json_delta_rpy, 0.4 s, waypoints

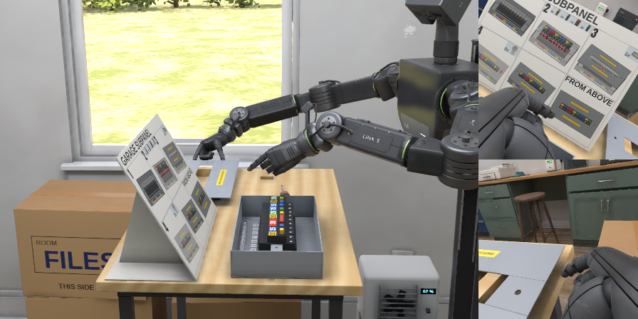R 663 -378 18, 16 73 -67, 98 -21 0, 60, tips 13 -11 103, 13 88 104, 5 36 62, -9 34 56, -18 32 50. L 573 163 168, 27 -82 -50, -88 -42 21, 61, tips 12 11 103, 12 -88 104, 5 -37 62, -8 -34 55, -18 -33 50. Base. Camera 861 1698 619, -14 -95 -27, -99 15 -1

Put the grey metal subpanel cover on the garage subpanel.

{"right": {"position": {"x": 0.1, "y": 0.0, "z": -0.1}, "rotation": {"roll": 0.1, "pitch": 0.0, "yaw": 0.0}, "grip": 0.74, "thumb": {"thumb_x": 0.6, "thumb_y": 0.7, "thumb_z": 0.2}, "index": {"index_x": -0.1, "index_y": 0.2, "index_z": -0.1}, "middle": {"middle_x": 0.0, "middle_y": 0.0, "middle_z": 0.1}, "little": {"little_x": 0.2, "little_y": 0.2, "little_z": -0.1}}, "left": {"position": {"x": -1.7, "y": -60.7, "z": -2.5}, "rotation": {"roll": -13.1, "pitch": 3.2, "yaw": 11.3}, "thumb": {"thumb_x": 0.0, "thumb_y": 0.2, "thumb_z": 0.0}, "index": {"index_x": -0.1, "index_y": -0.2, "index_z": 0.1}, "middle": {"middle_x": 0.0, "middle_y": -0.3, "middle_z": -0.9}, "ring": {"ring_x": -0.1, "ring_y": 0.0, "ring_z": -0.7}, "little": {"little_x": 0.2, "little_y": 0.2, "little_z": -0.4}}, "base": {"forward": -0.1, "left": -0.1, "turn_left": 0.0}}
